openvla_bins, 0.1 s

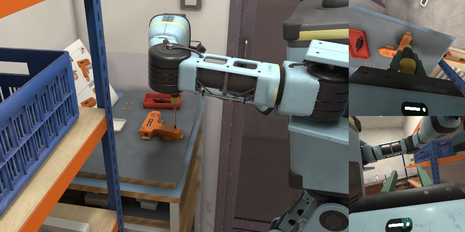R 163 -89 1072, -47 2 -88, -86 -26 45, 52. L -1 -90 1170, 0 88 48, -16 47 -87, 29. Base. Camera 1571, 0 -87 -49

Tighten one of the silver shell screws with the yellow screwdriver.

128 128 128 128 128 128 121 129 128 129 128 167 150 0 128 128 128
